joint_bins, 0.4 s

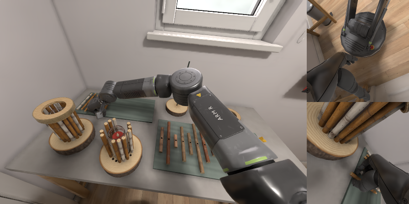R joints 107 11 -113 70 90 -34 -2, 645 36 805, 23 -12 -97, 48 88 0, 7, tips 15 31 125, 15 63 126, 6 43 73, -10 41 65, -21 40 58. L joints 12 62 -43 138 51 -85 -54, 220 263 639, 16 45 -88, 38 79 48, 96, tips 15 12 123, 21 -106 124, 4 -106 125, -13 -107 122, -28 -104 102. Torso joints 181. Base. Head -24 32. Camera 159 -35 1271, 67 -35 -65, -40 -91 7

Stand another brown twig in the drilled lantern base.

128 128 126 134 122 130 136 20 128 128 128 128 128 128 128 128 128 129 127 128 128 127 129 128 128 128 128 128 128 128 255 128 128 128 128 128 128 128 128 128 128 128 128 128 128 128 128 128 128 128 128 128
